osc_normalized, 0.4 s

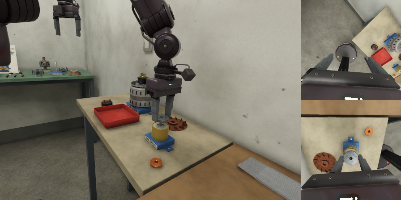R 175 -633 98, 0 0 -100, -82 57 0, 47. L 437 -80 352, 0 0 -100, 0 -100 0, 110. Base. Camera -276 -701 291, 93 22 -30, 25 -97 6

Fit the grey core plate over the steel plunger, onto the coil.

[0.001, -0.001, -0.050, 0.000, 0.000, 0.000, 0.33, 0.000, 0.000, 0.000, 0.000, 0.000, 0.000, -1.00, 0.000, 0.000, 0.000]
